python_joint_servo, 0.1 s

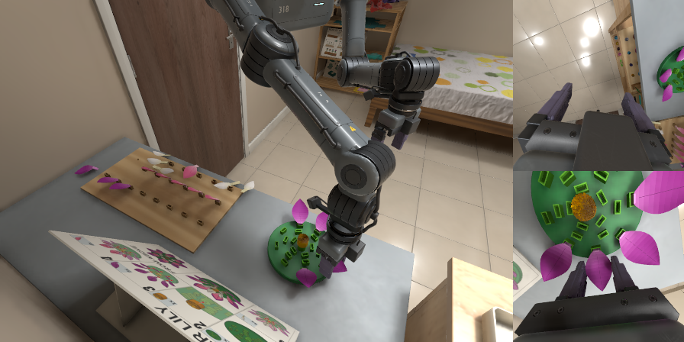R joints 72 14 -105 24 -64 8 94, 635 -290 859, 4 -1 -100, -20 98 -2, 45. L joints 24 -13 -26 88 0 -115 28, 500 -3 990, 0 0 -100, 0 -100 0, 94. Torso joints 518. Base. Camera 800 -583 1421, -64 37 -67, 51 86 -2
right.servo_j([1.264, 0.237, -1.828, 0.426, -1.123, 0.145, 1.637])
right.gripper.move(0.045)
left.servo_j([0.427, -0.221, -0.449, 1.532, 0.000, -2.009, 0.497])
left.gripper.move(0.094)
torso.move(0.518)
base.move(0.000, 0.000, 0.000)

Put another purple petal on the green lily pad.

right.servo_j([1.264, 0.237, -1.829, 0.425, -1.122, 0.144, 1.637])
right.gripper.move(0.056)
